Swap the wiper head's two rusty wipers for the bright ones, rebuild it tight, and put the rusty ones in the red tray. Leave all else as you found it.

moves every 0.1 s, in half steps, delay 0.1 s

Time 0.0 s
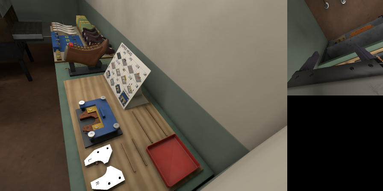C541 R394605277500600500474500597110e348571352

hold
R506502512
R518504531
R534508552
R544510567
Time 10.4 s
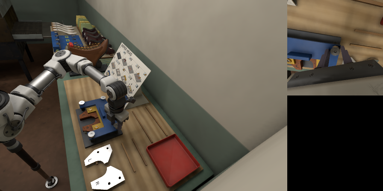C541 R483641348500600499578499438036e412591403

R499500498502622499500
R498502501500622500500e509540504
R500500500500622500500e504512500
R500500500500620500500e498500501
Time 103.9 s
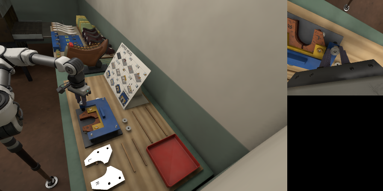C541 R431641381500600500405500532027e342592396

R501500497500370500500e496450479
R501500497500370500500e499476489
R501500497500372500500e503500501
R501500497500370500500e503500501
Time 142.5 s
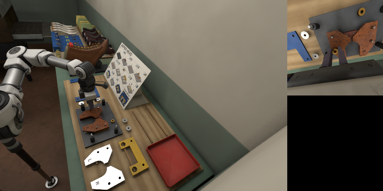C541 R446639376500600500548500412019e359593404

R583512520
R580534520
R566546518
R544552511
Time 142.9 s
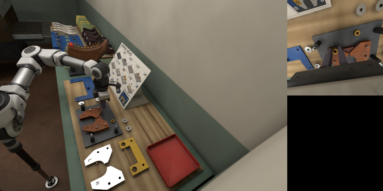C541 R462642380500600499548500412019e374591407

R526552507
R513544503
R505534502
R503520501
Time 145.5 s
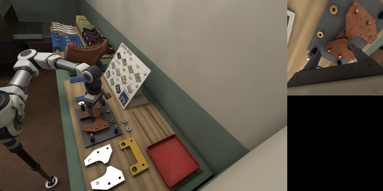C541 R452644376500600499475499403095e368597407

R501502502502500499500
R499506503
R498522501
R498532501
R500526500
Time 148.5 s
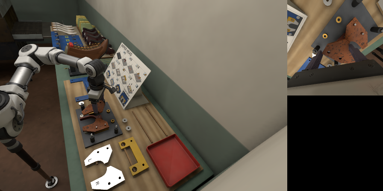C541 R456635374500600500490500401085e373590406

R605494455500444500500
R609506453500442500500e619472482
R611512454500440500500e624504483
R611516454500436500500e621512478
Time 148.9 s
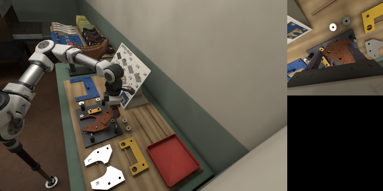C541 R480633364500600500533501405085e396580403

R610516452499434498500
R610514452501434497500
R609514453499436498500
R609514455500436500500
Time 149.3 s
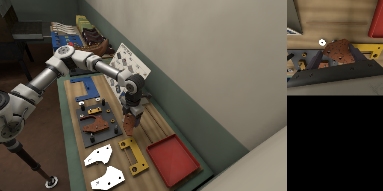C541 R503636354500600500572501430085e420581397

R609514455500436500500
R610514452501436497500
R609516453501438497500
R608516456501442497500
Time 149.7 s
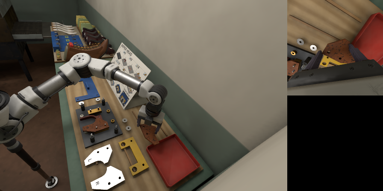C541 R523638346499600500593501463085e441581384

R604516458501448497500
R594518460501456497500
R582520467500462500500
R564524476500470500500
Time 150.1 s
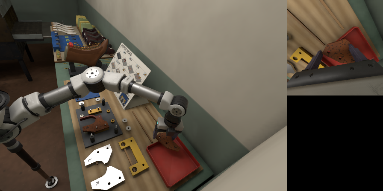C541 R544642337500600500600500500085e458586366

R547528482501478497500
R525520492501488497500
hold
hold
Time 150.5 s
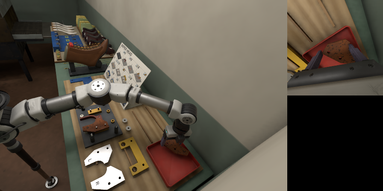C541 R554647332500600500599500517085e466592354

hold
hold
hold
R500516500
R501534497
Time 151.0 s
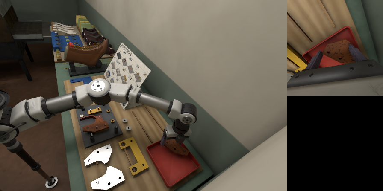C541 R554647333500600500599500517085e466592354

R501542497
R500532500497500499500
R500516500
R498506501500500500510
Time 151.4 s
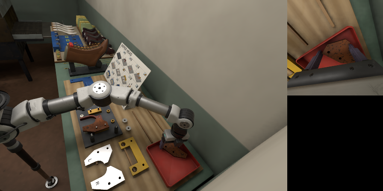C541 R554655333500600499599500517085e467595355

R499500498
hold
hold
hold
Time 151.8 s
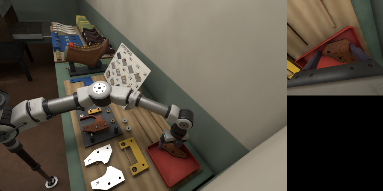C541 R554655332500600500599500517095e467596355

hold
R500476500
R498450501500504500500
R487424497500520500500
R470422495500540500500
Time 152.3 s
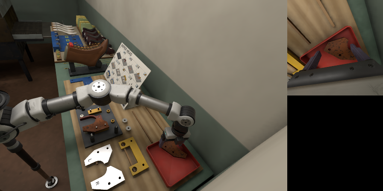C541 R554649332500600500599500515095e466594355

R436446490498558501500
R403478487498570501500
R385500483498578501500
R382508480500584500500
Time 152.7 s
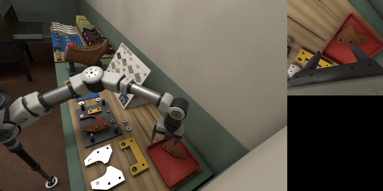C541 R539640330500600500596500472095e458585365

R382512480498588501500
R380512481499588503500
R381512483499588503500e442512562
R382512480498588501500e443516556
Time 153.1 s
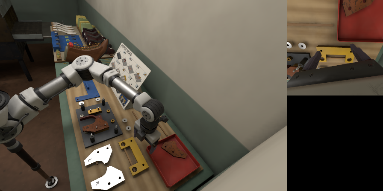C541 R515642326500600500563500422095e445582380

R382514480498586501500e445518551
R384512481498582501500
R392514482499572503500
R403518482499562503500
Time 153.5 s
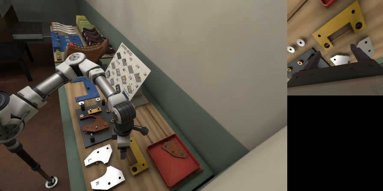C541 R491644323501600500508500400095e433585391

R420526485499550503500
R441528490498538501500
R466520495498520501500
hold
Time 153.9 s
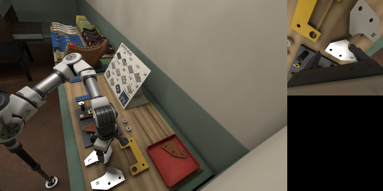C541 R476649320500600499476500403095e427588396

hold
hold
hold
R499510498
R499522498501500502500
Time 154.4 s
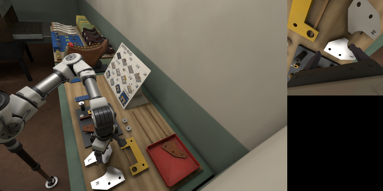C541 R475650320500600499475499403095e426589396

R499526498
R499522498
R497512499
R500504500
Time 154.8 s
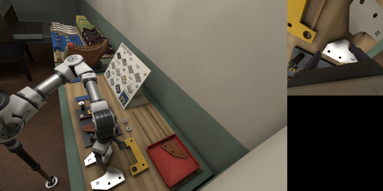C541 R475654320499600500475499403095e427591396

hold
R500500500500502500460
R500500500500502500460
R500500500500500500460
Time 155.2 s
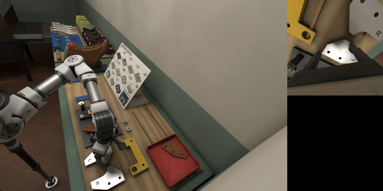C541 R475655320499600500475499403095e427591396

hold
hold
R500500500500500500460
R500500500502500499490
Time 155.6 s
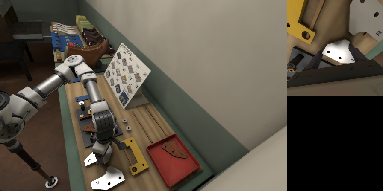C541 R475655320499600500475499403085e427591396

R500500500500500500490
R500500500500500500490
hold
hold
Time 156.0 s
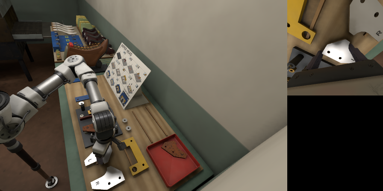C541 R475655320499600500475500403085e427591396

hold
hold
R500476500
R501450502
R497420508
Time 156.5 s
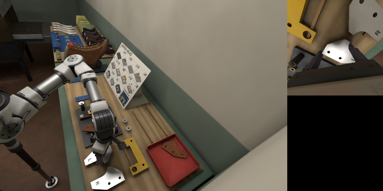C541 R475652320499600500475500403085e427590396

R492408520
R481418550e444484522
R467442580
R457472601
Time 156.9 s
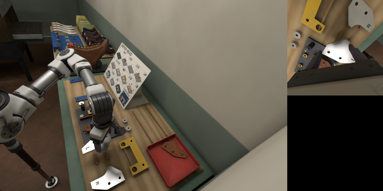C541 R473636327499600500475500403085e421584398

R454494607
R453508610
R453514610
R454516607e386524514
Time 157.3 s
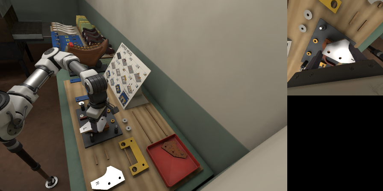C541 R463635348500600500475500403085e398590406

R456516603e391506502
R462516592501502502500e407508498
R466518578
R474524558
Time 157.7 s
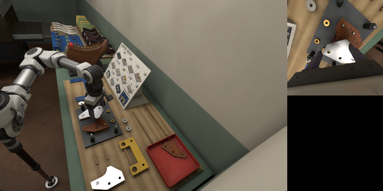C541 R455638368499600500474500404085e377594407

R482524543
R491516522
hold
hold
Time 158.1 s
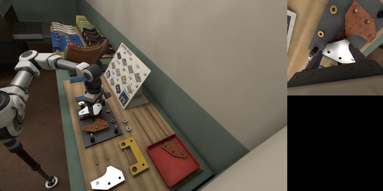C541 R452643376499600500474500404085e368598407

hold
R499498498
R498502496
R498506496500498500500
R497508499
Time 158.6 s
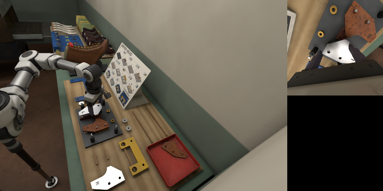C541 R452643376499600500474500404085e368598407

R498508501
R500510500
R500510500
R500508500
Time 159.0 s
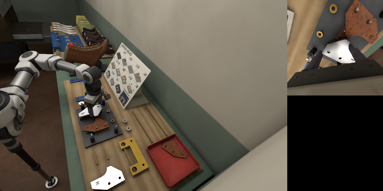C541 R451645376499600500475500403085e368599407

R500508500
R499508498
R499508498
R500508500
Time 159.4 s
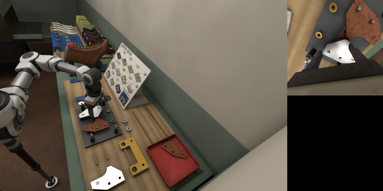C541 R451648376499600500475500403085e368600407

R500510500498500501510
hold
R499502498500500500500
hold
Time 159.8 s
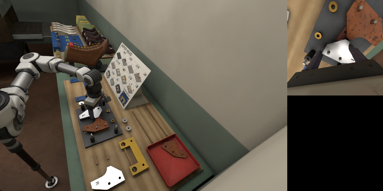C541 R452649376499600499475499403085e368601407

hold
hold
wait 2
R500478500
R502458499500494500500
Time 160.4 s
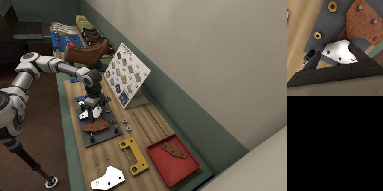C541 R451649375499600500475500403095e368601407

R505438493500466500500
R511436483500434500500
R518448466500412500500
R526472450499404498500
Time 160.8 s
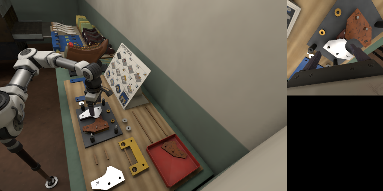C541 R452639374499600500497500400095e369593406

R532494443499402498500
R533512442500400500500e554468495
R532522441500402500500e564494503
R532530443500406500500e564510507
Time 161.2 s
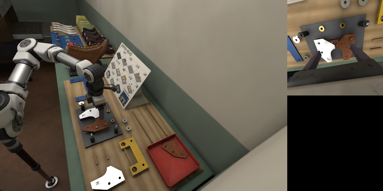C541 R458636363500600500561500421095e378581404

R522540459500422500500e547506503
R513550477499442498500
R504548491499468498500
R501538497500488500460
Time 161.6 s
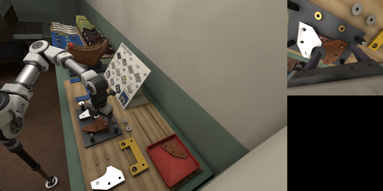C541 R463644354500600500594500465095e388583404

R500522500500498500460
R500508500500500500460
hold
hold
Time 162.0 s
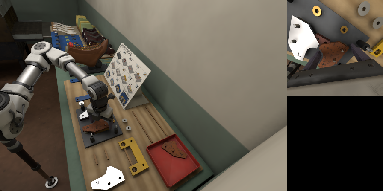C541 R463649354500600500595500470095e389584405

R500500500500502500490
R500500500500502500490
R500500500500500500490
hold
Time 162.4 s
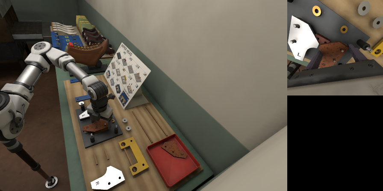C541 R463649354500600500595500470085e389584405

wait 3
R500488500
R500476500
R500466500
R503458501500502500500
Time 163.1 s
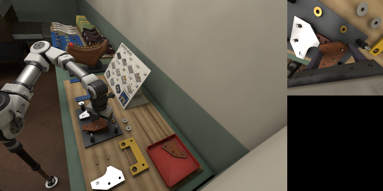C541 R463647354500600500595500470085e388583405

R507450496500508500500e509500500
R520442490500514500500e530518505
R546446476500520500500e565514500
R571458463500524500500
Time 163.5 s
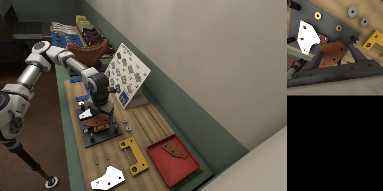C541 R465638353500600500594500465085e390583405

R592480451500530500500
R600498446500532500500
R604512444500536500500
R602518445500536500500
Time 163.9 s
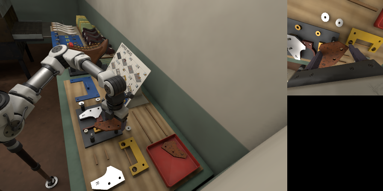C541 R485633343500600500583500445085e411583401

R602520445500538500500
R604520444500538500500
R604520444499538498500
R602520445501538497500
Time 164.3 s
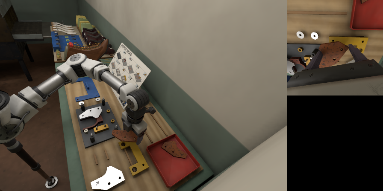C541 R506637332499600499565500424085e434586391

R602520445501538497500
R602520445500538500500
R601520448500534500500
R598520450502532499500
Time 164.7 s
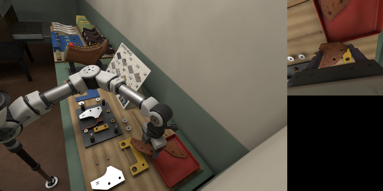C541 R527641320500600499543499410085e452590376

R589516454501528497500
R578514460501524497500
R565512469500518500500
R552508475500512500500
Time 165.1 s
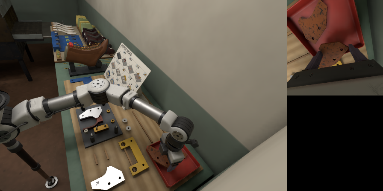C541 R544645311500600499525499403085e465595358

R531504486500506500500
hold
hold
hold
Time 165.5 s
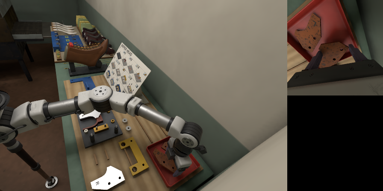C541 R550646308500600499521499402085e469597349

hold
hold
R501516502502500499500
R502536504503502501500
R501544502
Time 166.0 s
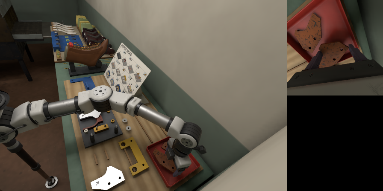C541 R550649308501600499521499402085e469597350

R500534500
R500518500
R498508501499500498510
hold
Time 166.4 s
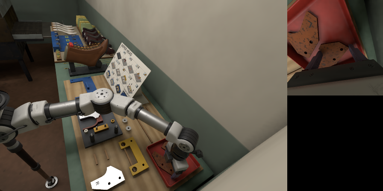C541 R550655309500600499521499402085e470601350

hold
hold
hold
hold
R502478499
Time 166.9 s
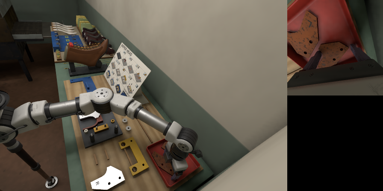C541 R550655309501600499521499402095e469601351

R500454500501504502500
R492430497501524502500
R479426495500548500500
R446448487500572500500
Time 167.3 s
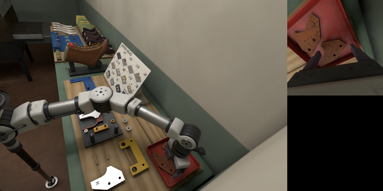C541 R550649309500600499518499402095e469597349

R413480480499590503500
R396504477499600503500
R396514477499604503500
R396520477499604503500
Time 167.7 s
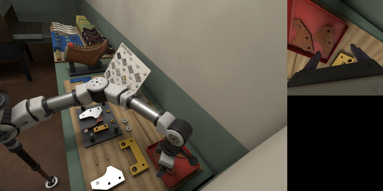C541 R535641305500600500457500410095e464593360

R396520477499606503500
R396520477499604503500
R396520477499602503500
R402520476499592503500
